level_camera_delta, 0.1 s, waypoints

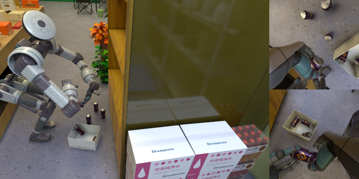R -570 1284 1572, 16 84 52, -14 54 -83, 70, tips 21 13 153, 30 102 155, 6 104 154. L -496 1328 1600, -60 46 -66, 17 -73 -66, 50, tips 21 -23 153, 31 -93 155, 6 -94 155. Base. Camera 1657, 4 56 83, 100 -7 0

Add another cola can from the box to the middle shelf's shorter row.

R501488489500500500503t500499500i500503500m500501500 L500500500500500500485t503469493i499521496m500511497 B500500500
